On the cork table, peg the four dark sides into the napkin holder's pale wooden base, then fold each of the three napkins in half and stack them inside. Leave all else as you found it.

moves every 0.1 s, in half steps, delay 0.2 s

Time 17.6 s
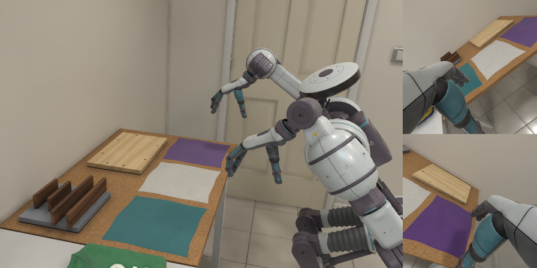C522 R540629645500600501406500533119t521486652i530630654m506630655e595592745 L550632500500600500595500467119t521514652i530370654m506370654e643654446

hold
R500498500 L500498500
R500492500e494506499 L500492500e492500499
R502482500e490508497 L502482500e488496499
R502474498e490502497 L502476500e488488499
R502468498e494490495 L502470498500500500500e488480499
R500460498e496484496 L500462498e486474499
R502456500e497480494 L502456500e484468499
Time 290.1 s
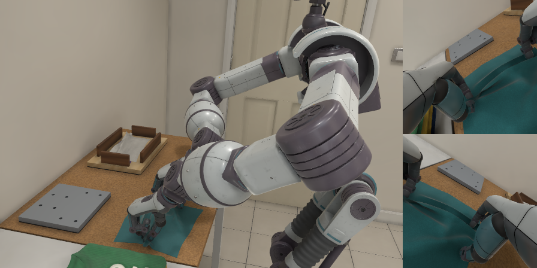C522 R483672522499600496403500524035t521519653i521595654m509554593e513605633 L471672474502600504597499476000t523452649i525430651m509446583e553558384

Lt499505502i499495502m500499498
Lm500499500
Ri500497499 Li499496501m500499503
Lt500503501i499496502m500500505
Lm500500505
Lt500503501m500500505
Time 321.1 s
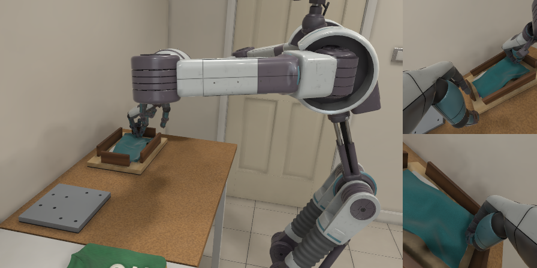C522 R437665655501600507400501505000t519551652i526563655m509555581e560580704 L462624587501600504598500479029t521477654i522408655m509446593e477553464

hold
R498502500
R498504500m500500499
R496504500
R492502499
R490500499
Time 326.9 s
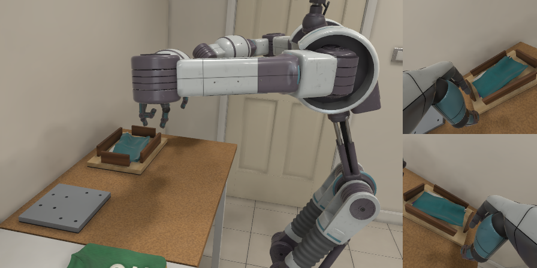C522 R480624649500600496402501522030t521523653i522593655m509554592e596561718 L462624587501600504598500479029t521476654i522408655m509446593e478553464

hold
hold
hold
hold
hold
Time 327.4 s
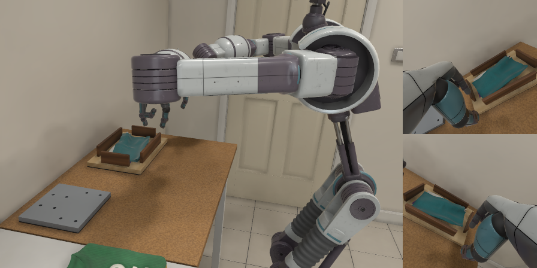C522 R480624649500600496402501522030t521523653i522593655m509554592e596561718 L462624587501600504598500479029t521477654i522408655m509446593e478553464

hold
hold
hold
hold
hold
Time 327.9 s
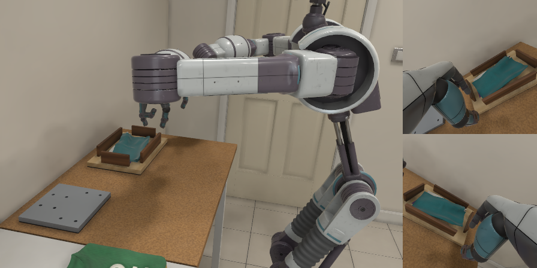C522 R480624649500600496402501522030t521523653i522593655m509554592e596561718 L462624587501600504598500479029t521476654i522408655m509446593e478553464

done
